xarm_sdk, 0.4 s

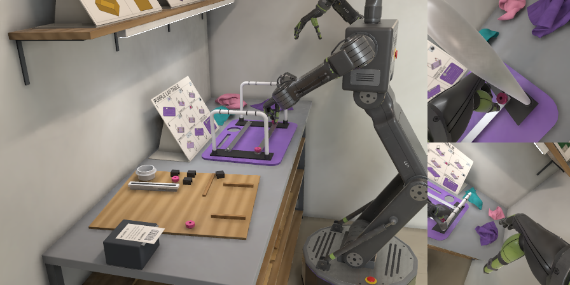R 353 -346 410, -1 0 -100, 100 -1 -1, 96, tips 15 -12 123, 21 106 124, 4 106 125, -13 107 122, -28 104 102. L 450 -117 44, -13 2 -99, -98 16 13, 6, tips -3 -33 124, 32 -62 126, 7 -44 69, -10 -42 62, -22 -41 55. Base. Camera -176 1847 742, 41 -84 -36, -91 -42 -5
right.set_servo_cartesian([352.9, -345.6, 409.8, -179.5, 0.0, 89.7])
right.set_gripper_position(850)
right.move_thumb(15.0, -12.1, 123.1)
right.move_index(21.1, 105.7, 124.2)
right.move_middle(4.0, 106.3, 125.3)
right.move_ring(-12.5, 106.7, 121.6)
right.move_little(-28.1, 104.4, 102.2)
left.set_servo_cartesian([450.3, -117.3, 44.4, 172.8, -0.3, -99.3])
left.set_gripper_position(50)
left.move_thumb(-3.4, -32.8, 124.4)
left.move_index(31.8, -62.3, 125.8)
left.move_middle(6.6, -44.5, 69.3)
left.move_ring(-9.8, -42.1, 61.8)
left.move_little(-22.0, -40.6, 55.5)
base.move(0.0, 0.0, 0.0)

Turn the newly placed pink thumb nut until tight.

right.set_servo_cartesian([352.7, -345.7, 409.8, -179.5, 0.1, 89.6])
right.move_thumb(14.9, -12.0, 123.1)
right.move_index(21.1, 105.6, 124.3)
right.move_ring(-12.6, 106.7, 121.6)
left.set_servo_cartesian([449.8, -117.8, 44.3, 172.8, -0.4, -99.3])
left.set_gripper_position(159)
left.move_thumb(14.3, -25.1, 123.7)
left.move_index(15.0, -69.2, 124.9)
left.move_middle(6.5, -44.4, 68.5)
left.move_ring(-9.9, -42.1, 61.5)
left.move_little(-21.7, -40.6, 55.0)
base.move(0.1, 0.0, 0.0)
